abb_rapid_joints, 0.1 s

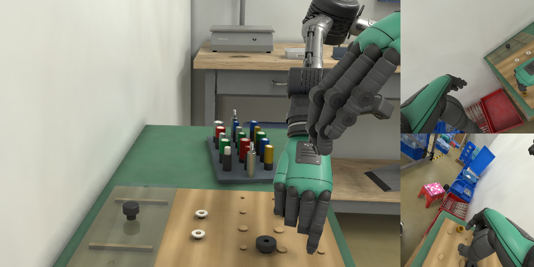R joints 124 20 -109 103 107 -39 -1, 450 114 884, 0 -2 -100, 21 98 -2, 20, tips 15 22 124, 15 72 125, 6 43 74, -10 40 66, -22 39 60. L joints 108 78 -51 122 88 -99 41, 440 295 1094, 0 1 -100, -100 1 0, 96, tips 15 12 123, 21 -106 124, 4 -106 125, -13 -107 122, -28 -104 102. Torso joints 160. Base. Camera 603 702 1227, 1 -95 -31, -100 -1 1
T_ROB_R: MoveAbsJ [124.0,19.8,-109.0,102.7,107.2,-38.9,-0.9], vmax, fine, tool0;
T_ROB_R: g_MoveTo 20.2;
T_ROB_R: Set_thumb [15.3,22.3,124.2];
T_ROB_R: Set_index [15.1,71.9,125.3];
T_ROB_R: Set_middle [6.4,43.2,73.6];
T_ROB_R: Set_ring [-9.9,40.2,66.2];
T_ROB_R: Set_little [-21.5,38.9,59.6];
T_ROB_L: MoveAbsJ [107.7,78.5,-51.3,122.4,88.1,-98.9,41.1], vmax, fine, tool0;
T_ROB_L: g_MoveTo 96.0;
T_ROB_L: Set_thumb [15.1,12.0,123.1];
T_ROB_L: Set_index [21.1,-105.7,124.2];
T_ROB_L: Set_middle [4.0,-106.2,125.3];
T_ROB_L: Set_ring [-12.5,-106.9,121.5];
T_ROB_L: Set_little [-28.1,-104.4,102.2];
Set_torso [160.3];
Set_base [0.0,0.0,0.0];

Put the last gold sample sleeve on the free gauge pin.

T_ROB_R: MoveAbsJ [122.2,15.3,-109.8,99.2,106.6,-36.7,-1.5], vmax, fine, tool0;
T_ROB_R: g_MoveTo 20.1;
T_ROB_R: Set_thumb [15.5,22.7,124.2];
T_ROB_R: Set_index [15.1,71.6,125.2];
T_ROB_R: Set_middle [6.4,43.1,73.4];
T_ROB_R: Set_ring [-10.0,40.2,65.6];
T_ROB_R: Set_little [-21.1,39.4,59.3];
T_ROB_L: MoveAbsJ [107.6,78.5,-51.3,122.5,88.2,-98.8,41.1], vmax, fine, tool0;
Set_torso [161.1];
Set_base [0.1,0.1,0.0];
